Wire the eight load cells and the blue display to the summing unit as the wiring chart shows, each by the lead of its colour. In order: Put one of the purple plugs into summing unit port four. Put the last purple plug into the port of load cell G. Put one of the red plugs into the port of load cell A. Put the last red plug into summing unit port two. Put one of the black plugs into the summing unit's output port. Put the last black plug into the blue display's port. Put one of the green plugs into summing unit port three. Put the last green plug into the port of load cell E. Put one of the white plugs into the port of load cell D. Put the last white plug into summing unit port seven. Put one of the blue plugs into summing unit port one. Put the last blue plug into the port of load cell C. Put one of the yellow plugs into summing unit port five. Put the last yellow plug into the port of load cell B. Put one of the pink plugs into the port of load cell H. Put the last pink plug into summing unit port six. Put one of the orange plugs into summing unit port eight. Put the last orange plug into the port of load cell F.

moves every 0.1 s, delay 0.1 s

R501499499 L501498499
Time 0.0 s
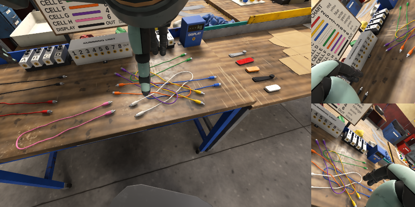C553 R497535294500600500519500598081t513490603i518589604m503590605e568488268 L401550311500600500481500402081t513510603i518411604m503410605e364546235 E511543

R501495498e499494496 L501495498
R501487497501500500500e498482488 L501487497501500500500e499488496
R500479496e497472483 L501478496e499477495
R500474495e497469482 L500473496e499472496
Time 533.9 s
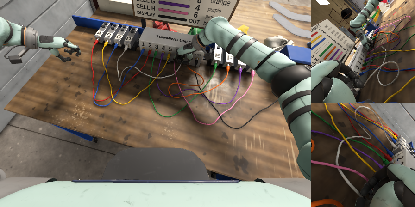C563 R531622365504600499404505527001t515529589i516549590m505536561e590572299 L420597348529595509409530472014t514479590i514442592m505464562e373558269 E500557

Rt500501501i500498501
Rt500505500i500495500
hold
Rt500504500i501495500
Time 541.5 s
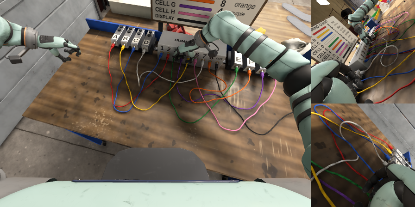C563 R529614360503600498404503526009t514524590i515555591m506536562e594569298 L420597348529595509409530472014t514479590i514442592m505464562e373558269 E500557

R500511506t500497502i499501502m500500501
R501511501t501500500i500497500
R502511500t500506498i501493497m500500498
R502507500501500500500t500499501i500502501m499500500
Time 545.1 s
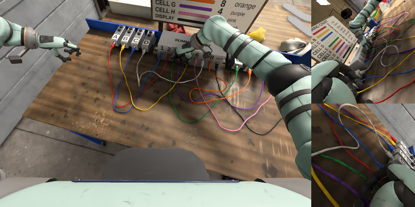C563 R529621366505600499404505526007t515526590i515554591m505536560e588572300 L420597348529595509409530472014t514479590i514442592m505464562e373558269 E500557

R500489496i500499500
R500480494t500497500i500503499
R502476489501500503500t499495500i499505499
R507475484502500506500
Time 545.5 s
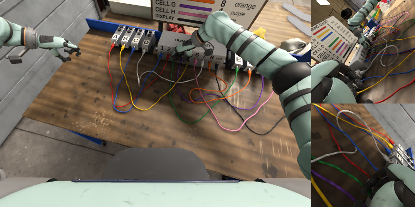C563 R529616364504600499404504526008t515525590i515554591m505537562e590570300 L420597348529595509409530472014t514479590i514442592m505464562e373558269 E500557

R521480478502500507500
R536484473501501508500
R543486470501501508500
R545487470501500507500
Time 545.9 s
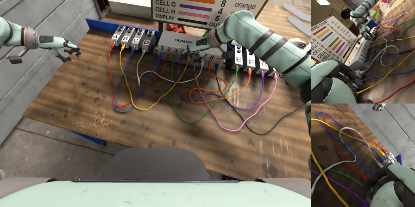C563 R539608354494600503404493527014t514521590i514558591m505537562e604569291 L420597348529595509409530472014t514479590i514442592m505464562e373558269 E500557

R544487470501500507500
R544487471501501507500
R544487471501501507500
R544488470501500508500
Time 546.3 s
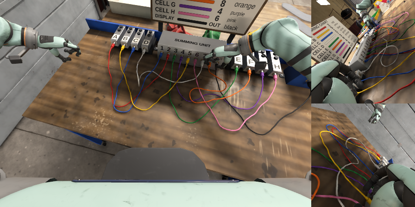C563 R558602342484599506406483528014t514521590i514558591m505537562e621566274 L420597348529595509409530472014t514479590i514442592m505464562e373558269 E500557

R543488471501500507500
R540488473501500506500e517483463
R531490478501500505500e511486472
R522493485501500504500e506491482
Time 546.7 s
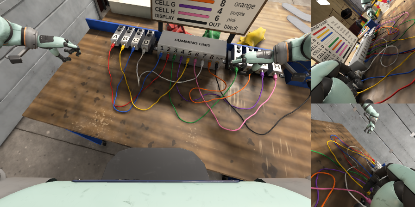C563 R575597330474596509408473528014t514521590i514558591m505537562e630560255 L420596348529595509409530472014t514479590i514442592m505464562e373558269 E500557

R512496492
hold
hold
hold
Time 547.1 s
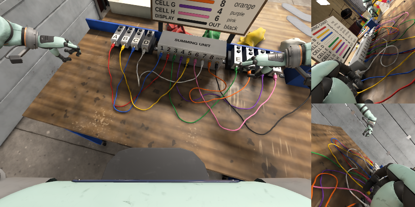C563 R579596328472596509409470528014t514521590i514558591m505537562e632557250 L420597349529595509409530472014t514479590i514442592m505464562e373558269 E500557

R508499493498500497500t500497500i500503500 Lt499503501i499497500
R516498486497501493500t499491501i499509500 Lt499508501i499492500
R520498482497501490500t499487502i499514503 Lt498512502i498486502e501504500
R521498481497500489500t499484509i499517510 Lt499515508i499483509
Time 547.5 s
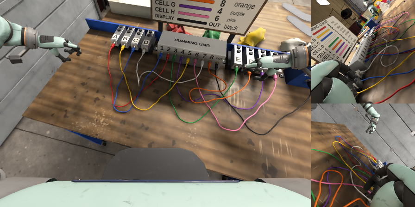C563 R584596324479597507407478530021t513516591i514563591m505537562e633553247 L420597348529595509409530472021t514484591i514438592m505464562e373558269 E500557

R522499481496499489500t500485512i499518513 Lt499516512i499482513
R521499482496499490500t502481510i500517509 Lt501519511i501485510
R519498484497500491500 Lt501515506i501491504
R516498486498500492500t500491501i501505500 Lt500509501i501495499
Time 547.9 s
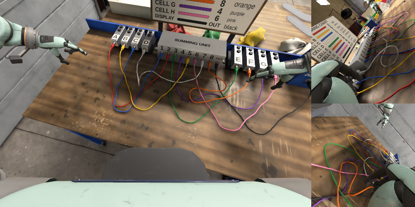C563 R594597317494600502405494530054t514496603i512587604m505537562e634542242 L420597349529595509409530472053t513504604i512415605m505464562e373559269 E500557

R509498491498500495500i500501500 Lt499504499i500497499
hold
Rt499499500
hold
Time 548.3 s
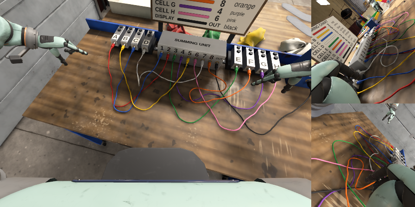C563 R597596314500600500405500530060t513490603i513589604m505537562e633535241 L420597349529595509409530472060t513510603i513413604m505464562e373559269 E500557

hold
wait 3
L499499499
hold
L499498499
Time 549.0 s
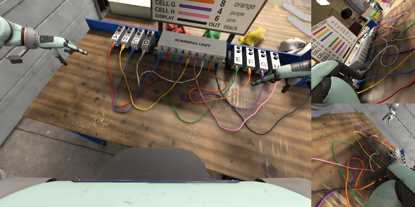C563 R597596314500600499405500530061t513489603i513589604m505537562e633535241 L419597349529595509409530472061t512511603i513412604m505464562e373559269 E500557

hold
hold
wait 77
B500500494
B500500481
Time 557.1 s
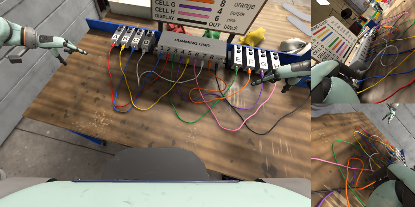C563 R597596314500600499405500530061t513489603i513589604m505537562e633535241 L419597349529595509409530472061t512511603i513412604m505464562e373559269 E500557

B500501467
B500501454
R500499498 B500500443
B500500435
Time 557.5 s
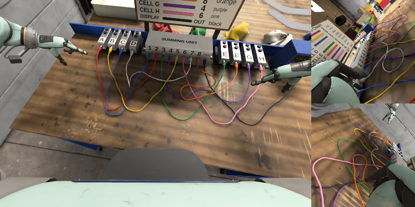C563 R597596314500600499405500530061t513489603i513589604m505537562e633535243 L419597349529595509409530472061t512511603i513412604m505464562e372559266 E500557

B500501430
B501501428
B501500429
B500500432
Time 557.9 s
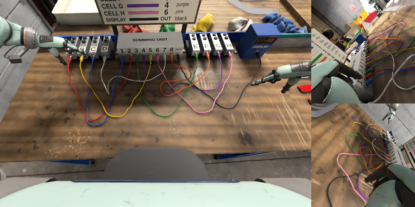C563 R597597314500600500405500530061t513489603i513589604m505537562e632535244 L419597349529595509409530472061t512511603i513412604m505464562e372559266 E500557

B500501440
B500501450
B500500462
B500500476
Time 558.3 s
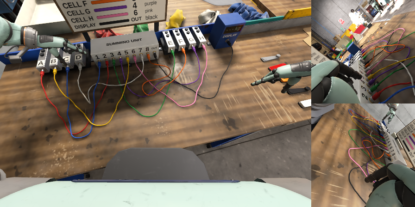C563 R597597314500600500405500530061t513489603i513589604m505537562e633535242 L419597349529595509409530472061t512511603i513412604m505464562e372559267 E500557

B500500490
hold
hold
hold
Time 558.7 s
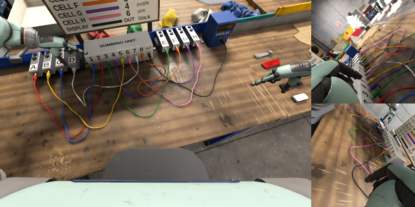C563 R597597314500600499405500530061t513489603i513589604m505537562e633535240 L419597349529595509409530472061t512511603i513412604m505464562e373559269 E500557

hold
hold
hold
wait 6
R499498500
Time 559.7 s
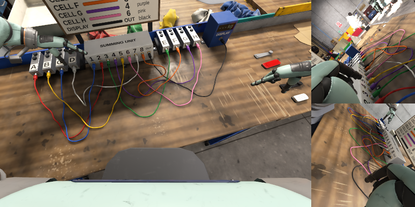C563 R597597314500600499405500530061t513489603i513589604m505537562e633535240 L419597349529595509409530472061t512511603i513412604m505464562e373559269 E500557

R493498507501499502500
R486499517502498505500 L501500499500500501500t500492502i500503501
R479499528502496507500 L509507497499501505500t501489499i500508500e503506504
R473500536503495508500 L519515496497501509500t500485494i500512494e505505508
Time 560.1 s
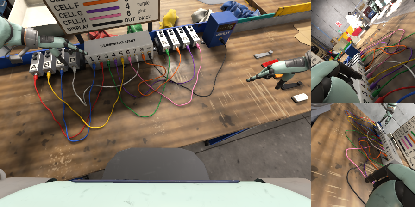C563 R593596320495600501404495528061t513489603i513589604m505537562e634542244 L420597349527596509408528472057t513508604i513413605m505464562e373559270 E500557

R469499539503495509500 L528523494496501513500t500487488i500512490
R468499540503495510500 L532527493495502516500t500490488i500511487
R469498538503496510500 L528522493496502514500t500490491i500509491
R472498535503496509500 L520515494498501510500t501489496i501510495
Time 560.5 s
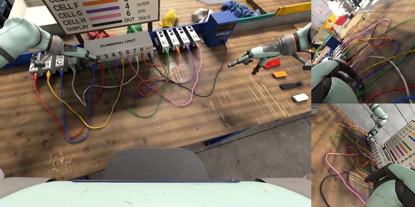C563 R579597337481598503404480519061t513489603i513589604m505537562e628560261 L431608346507600502404507473032t513492593i513430594m505464562e376560274 E500557

R477498528503497507500 L510507496499500505500t501491498i501509498
R484498519502498505500 L503500498500500502500t501495500i501505500
R492499508 Li500505500
R498499501 Li500503500
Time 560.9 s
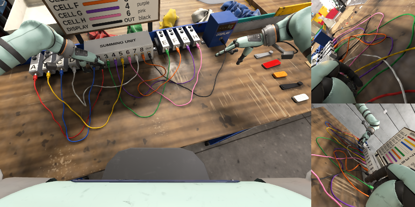C563 R570596348471596503405471514061t513489603i513589604m505537562e620567274 L435612345500600500404500473018t514482591i514439591m505464562e378560277 E500557

hold
L500499499t500497499
Li501504499
Lt500499499i500501500
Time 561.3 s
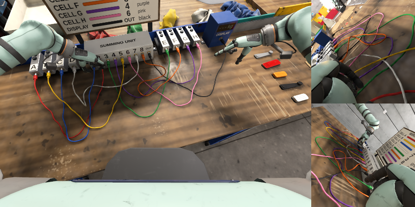C563 R570597348471596504405471514061t513489603i513589604m505537562e619567275 L435612345500600500404500473015t514480591i514442591m505464562e378560277 E500557

Lt500498499i500503499
L500499499t500500501i500498501
Lt500500501
hold
hold
